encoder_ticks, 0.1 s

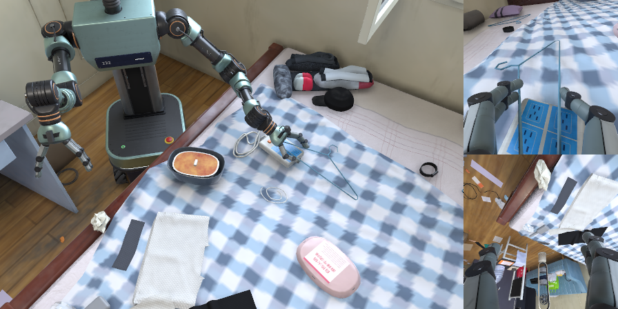R joints 78 -8 60 -5 -109 -86, 737 -168 351, 50 0 -87, 0 100 0, 126, tips 0 -75 146, 12 74 147, -12 74 147. L joints 11 43 85 -7 -61 141, 581 657 50, 52 69 -50, 74 -65 -14, 60, tips 0 38 146, 12 -36 147, -12 -43 147. Torso joints 326. Camera 1536 213 1309, -62 10 -78, 18 98 -1
2937,1959,2733,1986,812,1072,126,0,-75,146,12,74,147,-12,74,147,2174,2535,3018,1966,1355,3653,60,0,38,146,12,-36,147,-12,-43,147,326

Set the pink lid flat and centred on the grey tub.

2937,1959,2733,1986,812,1072,126,0,-75,146,12,74,147,-12,74,147,2180,2538,3013,1982,1361,3625,44,0,32,145,12,-35,147,-12,-36,147,326
